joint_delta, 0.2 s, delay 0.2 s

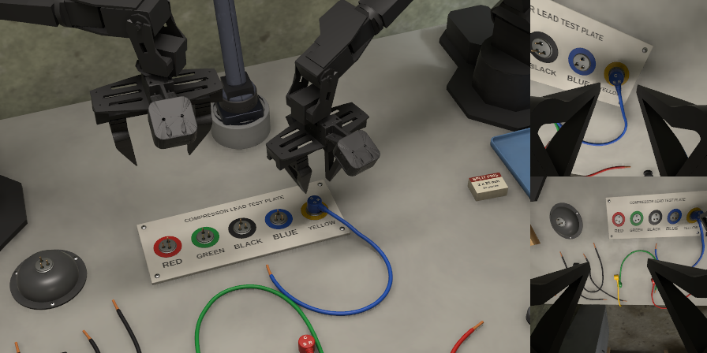R joints 54 6 79 -1 98 53, 285 -164 241, -2 -5 -100, -2 100 -5, 66. L joints 68 22 90 0 68 85, 227 58 68, 0 0 -100, -30 96 1, 42. Camera 1110 -243 970, -70 18 -69, 29 96 -5

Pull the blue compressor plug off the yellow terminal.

L501527518496454486501
